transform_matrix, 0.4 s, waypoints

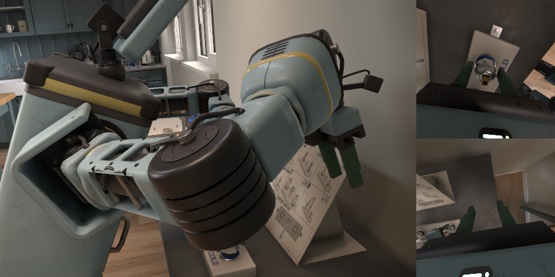R 464 -359 316, 29 -7 -95, 1 -100 8, 48. L 326 -110 65, 0 0 -100, -100 -10 0, 54. Base. Camera 118 -865 570, 22 93 -29, 97 -25 -7
right matrix: 0.956 0.012 0.292 0.464 0.036 -0.997 -0.074 -0.359 0.290 0.082 -0.953 0.316; gripper: 0.048
left matrix: 0.096 -0.995 0.000 0.326 -0.995 -0.096 0.000 -0.110 0.000 0.000 -1.000 0.065; gripper: 0.054
base: 0.000 0.000 0.000

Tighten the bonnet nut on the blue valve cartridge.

right matrix: 0.956 0.010 0.292 0.464 0.033 -0.997 -0.072 -0.359 0.290 0.079 -0.954 0.315
left matrix: 0.790 -0.614 0.000 0.325 -0.614 -0.790 0.000 -0.110 0.000 0.000 -1.000 0.066
